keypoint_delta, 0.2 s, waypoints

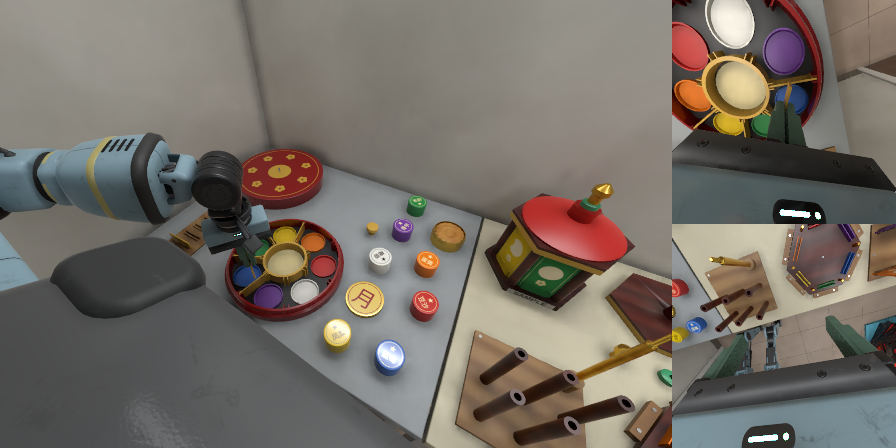R 402 258 -5, 0 100 1, 83 1 -56, 110. L -184 462 341, -1 100 1, -91 -1 -41, 2. Base. Head 34 46. Camera 540, 0 72 69, 100 0 0

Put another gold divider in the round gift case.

R500500502500501497500499497 L569500456505500504499500492 B500499500 E499500
